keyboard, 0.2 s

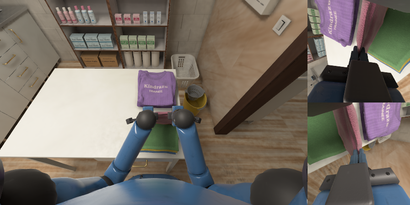R 113 622 356, 0 83 56, 1 -56 83, 7. L -23 625 357, 2 82 57, 2 57 -82, 10. Base. Head 0 55. Camera 1582, 0 82 57, 100 0 0

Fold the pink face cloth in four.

R> x1 L> r3 w1 k1 e1 j1 x4
